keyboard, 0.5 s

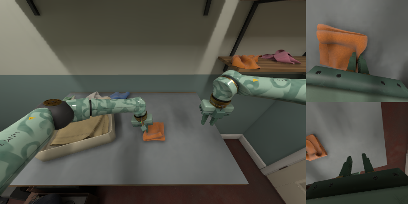R 261 389 312, 0 100 0, 100 0 -8, 31. L -45 534 366, 13 99 0, -99 13 -2, 8. Base. Head 0 40. Camera 556, 0 64 77, 100 0 0

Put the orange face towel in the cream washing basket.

L> a6 r18 w3 q1 l4 x4
